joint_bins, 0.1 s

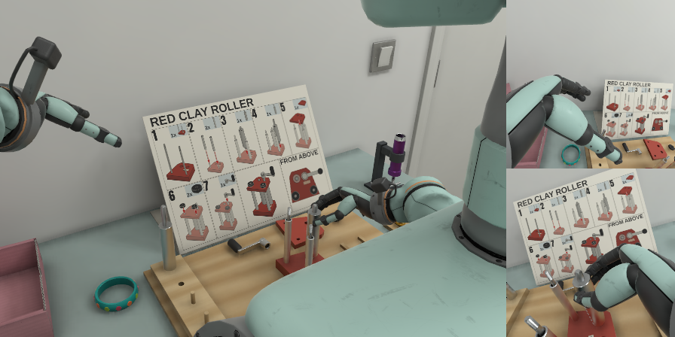R joints -1 40 -7 124 51 -49 88, 450 -218 132, 35 79 -49, 91 -42 -3, 19, tips 12 22 104, 17 53 105, 3 54 105. L joints 44 40 4 129 97 -110 118, 450 146 394, 14 -81 -57, -99 -17 0, 81, tips 13 10 103, 18 -89 104, 3 -90 105. Torso joints 321. Base. Camera -91 240 614, 76 -45 -48, -51 -86 0

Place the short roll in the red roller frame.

128 127 127 127 127 130 126 13 128 128 128 128 128 128 128 128 128 128 128 128 128 128 128 128 255 128 128 128 128 128 128 128 128 128 128 128 128 128
